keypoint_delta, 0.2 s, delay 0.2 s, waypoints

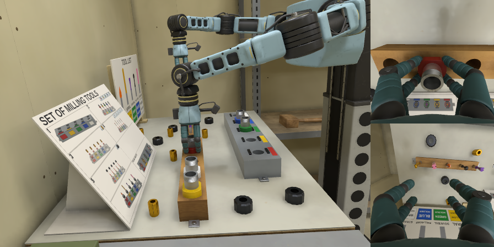R -25 140 1196, 0 100 0, 5 0 -100, 60, tips 19 -39 131, 19 38 132, -19 38 132, -19 -38 132. L -5 309 765, 0 100 0, -3 0 -100, 32, tips 19 24 130, 19 -25 130, -19 -24 131, -19 24 130. Base. Camera 376, -3 29 96, 100 9 0

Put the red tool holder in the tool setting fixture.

R500500501500500495499500504t500500500i500500500m500500500r500500500 L500484501501501513500501485t499471486i500542475m500543475r500459475
